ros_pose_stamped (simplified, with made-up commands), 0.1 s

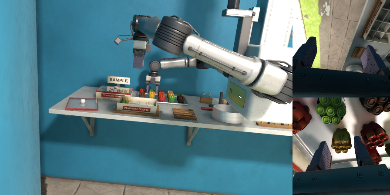R 443 -592 57, 0 0 -100, -100 1 0, 51. L 513 -71 286, 0 0 -100, 0 -100 0, 94. Base. Camera 443 997 407, 2 -97 -24, -100 -4 8
right_pose: {position: {x: 0.4435, y: -0.5923, z: 0.0572}, orientation: {x: 0.704, y: -0.710, z: 0.000, w: 0.001}}
right_gripper: {position: 0.0506}
left_pose: {position: {x: 0.5129, y: -0.0710, z: 0.2864}, orientation: {x: 1.000, y: 0.000, z: 0.000, w: 0.000}}
left_gripper: {position: 0.0940}
base: {forward: 0.0000, left: 0.0000, turn_left: 0.000}

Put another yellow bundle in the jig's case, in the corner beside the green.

right_pose: {position: {x: 0.4434, y: -0.5924, z: 0.0574}, orientation: {x: 0.704, y: -0.710, z: 0.000, w: 0.001}}
right_gripper: {position: 0.0376}
base: {forward: -0.0001, left: 0.0000, turn_left: 0.000}
